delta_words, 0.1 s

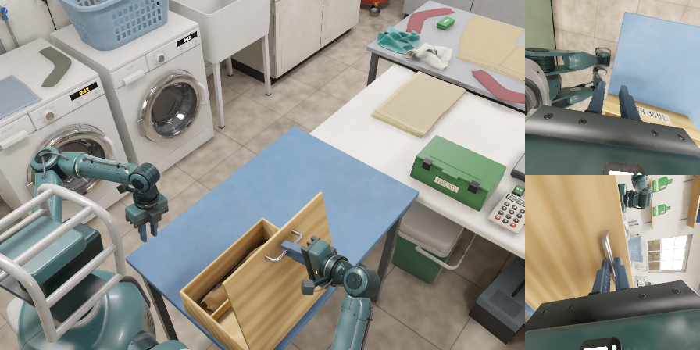R 29 912 641, -71 31 64, -22 -95 21, 10. L -367 1060 804, -13 98 -15, 67 20 71, 25. Base. Camera 2084, -3 72 70, 100 4 0

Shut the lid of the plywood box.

R left 23 down 5 away 19 tipnear 5 tipright 5 close 3 L left 1 B500500500
